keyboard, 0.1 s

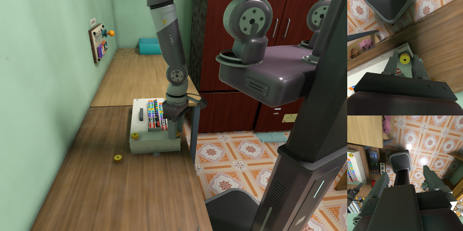R 337 132 1030, 0 100 0, 89 0 46, 94. L 16 427 592, 1 100 0, -50 0 -87, 38. Base. Camera 502, 1 52 86, 100 -2 0

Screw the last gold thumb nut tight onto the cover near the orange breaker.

L> a1 r9 q1
